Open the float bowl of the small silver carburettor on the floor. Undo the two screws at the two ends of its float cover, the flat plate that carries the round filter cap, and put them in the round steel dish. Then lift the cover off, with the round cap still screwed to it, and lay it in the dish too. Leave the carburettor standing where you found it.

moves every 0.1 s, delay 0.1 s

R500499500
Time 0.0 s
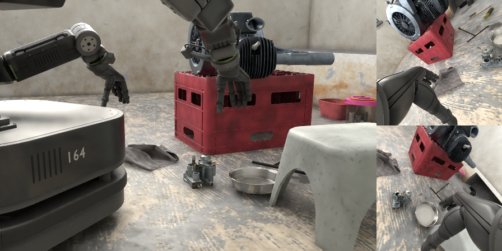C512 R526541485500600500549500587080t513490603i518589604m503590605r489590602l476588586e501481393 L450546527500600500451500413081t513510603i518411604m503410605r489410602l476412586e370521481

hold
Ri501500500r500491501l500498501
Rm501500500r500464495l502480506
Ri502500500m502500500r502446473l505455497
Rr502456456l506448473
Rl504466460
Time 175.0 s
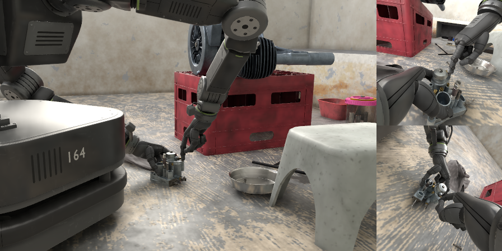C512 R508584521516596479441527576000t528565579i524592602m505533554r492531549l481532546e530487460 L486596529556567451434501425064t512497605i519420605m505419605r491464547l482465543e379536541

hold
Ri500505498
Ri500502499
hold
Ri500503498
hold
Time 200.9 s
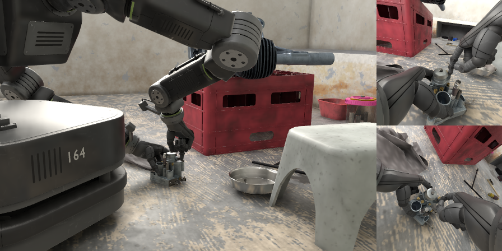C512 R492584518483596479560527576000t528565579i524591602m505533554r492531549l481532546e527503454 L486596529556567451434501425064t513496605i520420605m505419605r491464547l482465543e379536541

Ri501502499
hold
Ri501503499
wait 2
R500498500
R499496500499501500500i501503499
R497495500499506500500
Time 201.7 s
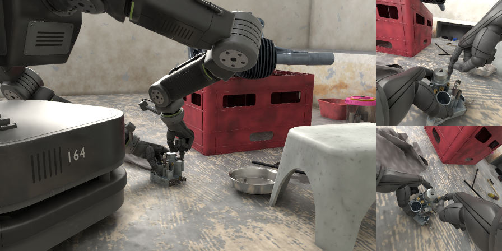C512 R492584518483596479560527575000t528565579i524592602m505533554r492531549l481532546e527503454 L486596529556567451434500425064t513496605i520420605m505419605r491464547l482465543e379536541

R494496499500510500500
R494499499500510500500
R496501499i499499500
R498503500i499498501
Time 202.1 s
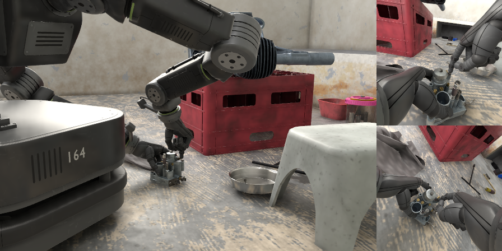C512 R490583518481596480567527569000t528565579i525594601m505533554r492531549l481532546e526504455 L486596529556567451434501425064t512496605i520420605m506419605r491464547l482465543e379536541

R499504500
hold
R500502500
Ri501501499
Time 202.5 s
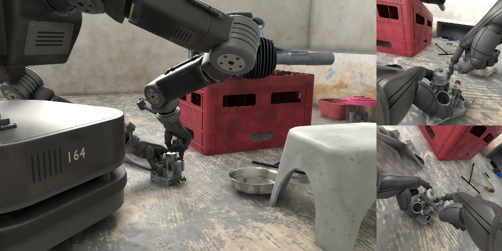C512 R490584518481596481568527569000t528565579i524593602m505533554r492531549l481532546e526505455 L486596529556567451434501425064t513496605i520420605m505419605r491464547l482465543e379536541

Ri501500500
hold
Ri501500500
hold
R500501500
hold
hold
R500501500
hold
R500501500
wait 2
R500501501i501501499
hold
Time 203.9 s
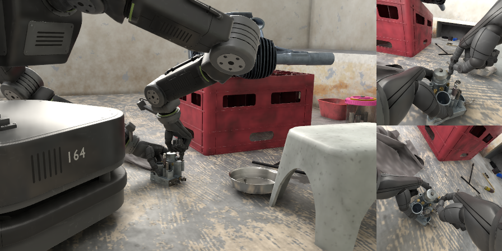C512 R490584518481596481568526569000t528565579i524592602m505533554r492531549l481532546e526505455 L486596529556567451434500425064t513496605i520420605m505419605r491464547l482465543e379536541

hold
R500501500i501501500
Ri501500500
hold
Ri501501500
Ri501502500
R500501500
hold
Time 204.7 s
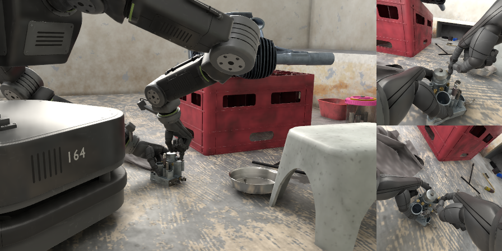C512 R491584518481596481568526569000t528565579i524592602m505533554r492531549l481532546e526505456 L486596529556567451434500425064t513496605i520420605m505419605r491464547l482465543e379536541

hold
R501498499499497501500i501502499
R502494498499494501500
R502491497499491500500e504490497
R502490496500491500500e505488496
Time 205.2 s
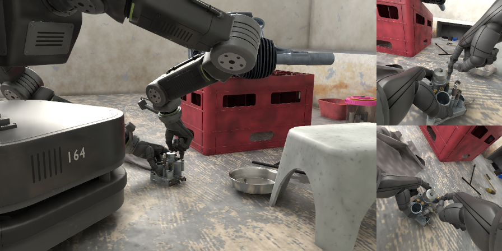C512 R491583518482596480565527571000t528565579i525593602m505533554r492531549l481532546e526504455 L486596529556567451434501425064t513496605i520420605m506419605r491464547l482465543e379536541

R501493497i499499500e503492497
hold
hold
hold
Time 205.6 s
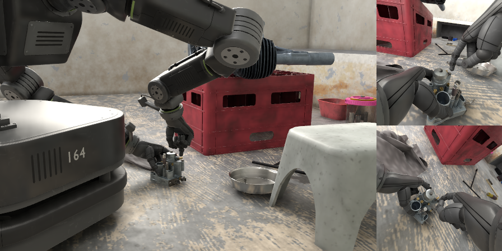C512 R491581517483596479560527575000t528565579i524592602m505533554r492531549l481532546e528501454 L486596529556567451434501425064t512496605i520420605m506419605r491464547l482465543e379536541

R509498498499479500500
R518497495499458500500
R526496496500442500500
R528495499500437500500e508472491
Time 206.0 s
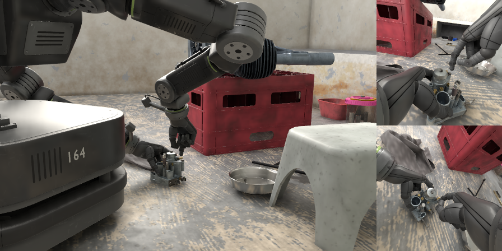C512 R495581516489596473536529589000t528565579i524592602m505533554r492531549l481532546e529499451 L486596529556567451434501425064t512496605i520420605m506419605r491464547l482465543e379536541

R528494505501436500500e507471502
R528494510501436500500
R526494516501437500500
R523494520501437500500
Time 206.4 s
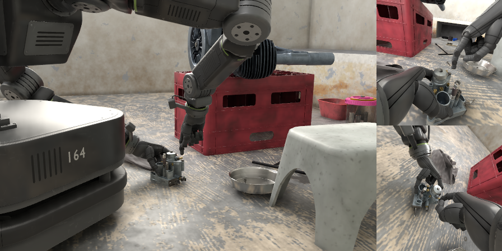C512 R505579517510596473466529590000t528565579i524592602m505533554r492531549l481532546e531489450 L486596529556567451434501425064t512496605i520420605m506419605r491464547l482465543e379536541

R518493525500437500500
R513493527500436500500
R506494529500436501500
R502495528500439501500e485510545
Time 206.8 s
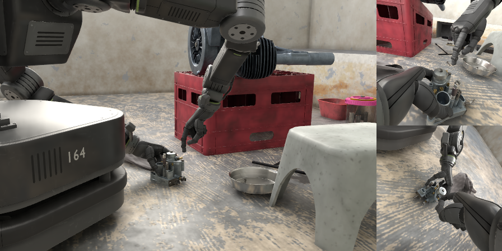C512 R512577526525596487414529543000t528565579i524592602m505533554r492531549l481532546e530489461 L486596529556567451434501425064t512496605i520420605m506419605r491464547l482465543e379536541

R499496520500457501500
R499497511501477500500
hold
hold
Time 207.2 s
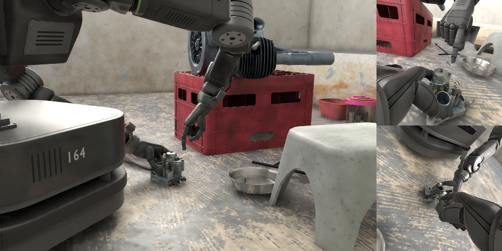C512 R512577533527596500404527500000t528565579i524592602m505533554r492531549l481532546e526491472 L486596529556567451434501425064t512496605i520420605m506419605r491464547l482465543e379536541

R500499500
R500499498500503499500
R501500490500521499500
R501501480500541499500
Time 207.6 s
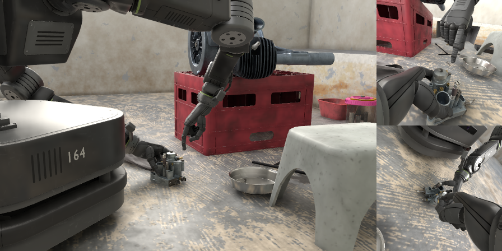C512 R512577533528596500404528501000t528565579i524592602m505533554r492531549l481532546e526491472 L486596529556567451434501425064t512496605i520420605m506419605r491464547l482465543e379536541

R498501473500557500500e514488458
R493500471500563500500
R487499473501564501500
R482499475501564501500
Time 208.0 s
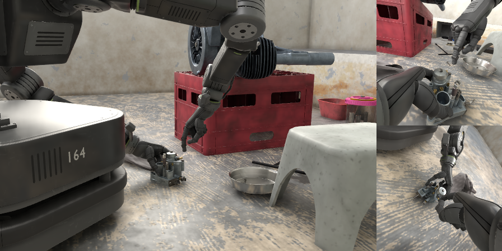C512 R511577523524596483424529558000t528565579i524592602m505533554r492531549l481532546e530488461 L486596529556567451434501425064t512496605i520420605m506419605r491464547l482465543e379536541

R477499478501564501500
R475499483501561501500
R481498491501544501500
R490498497502524501500
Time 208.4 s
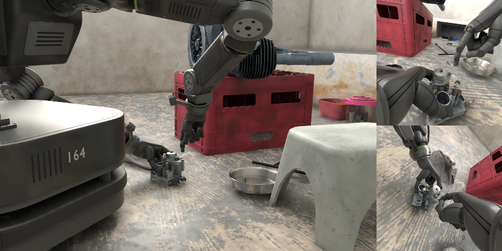C512 R503577516506596472482528594000t528565579i524592602m505533554r492531549l481532546e531487450 L486596529556567451434501425064t512496605i520420605m506419605r491464547l482465543e379536541

R498499500501509500500
hold
hold
hold
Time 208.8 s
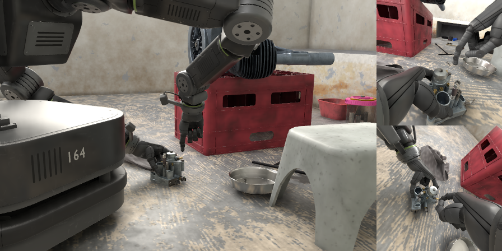C512 R502577516502596473494527596000t528565579i524592602m505533554r492531549l481532546e531489448 L486596529556567451434501425064t512496605i520420605m506419605r491464547l482465543e379536541

R497505500500504500500
R495510500500509500500
R494513500500511500500 Lt504467495m499523497
R495512500500510500500
R496508500500506500500
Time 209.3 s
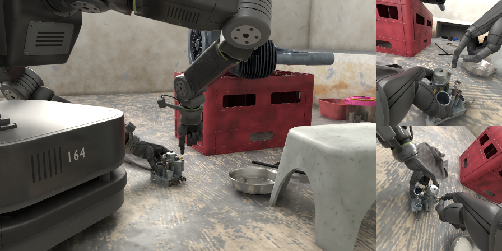C512 R501580516500596473502527596000t528565579i524592602m505533554r492531549l481532546e531491449 L486596529556567451434501425064t512496605i520420605m505419605r491464547l482465543e379536541

hold
hold
hold
R500501500
R500503500
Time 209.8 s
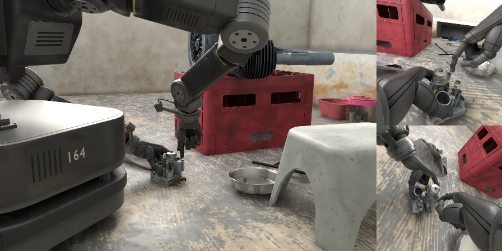C512 R500582516498596473507527596000t528565579i524592602m505533554r492531549l481532546e530493450 L486596529556567451434501425064t513496605i520420605m505419605r491464547l482465543e379537541

R500505500
R500505500
hold
hold
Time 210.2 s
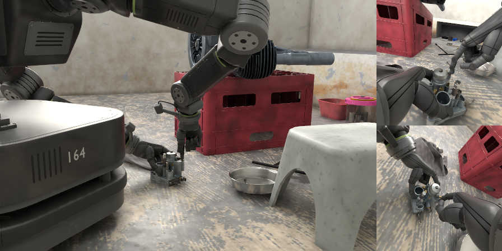C512 R500584516498596473507528596000t528565579i524592602m505533554r492531549l481532546e530494450 L486596529556567451434501425064t513496605i520420605m505419605r491464547l482465543e379537541

Ri500499501
Lt502467495m500522497
hold
Ri501500500
Ri501501500
R499501500
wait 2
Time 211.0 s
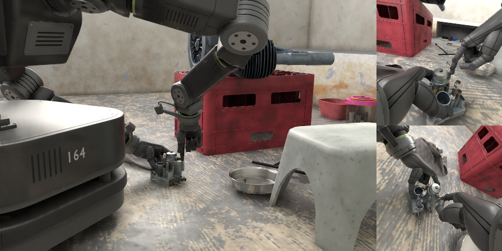C512 R500584516498596473507527596000t528565579i524591603m505533554r492531549l481532546e530494450 L486596529556567451434501425064t513496605i520420605m505419605r491464547l482465543e379537541

Ri501500499
R500501501
Ri501502499
Ri501502499
R499501500
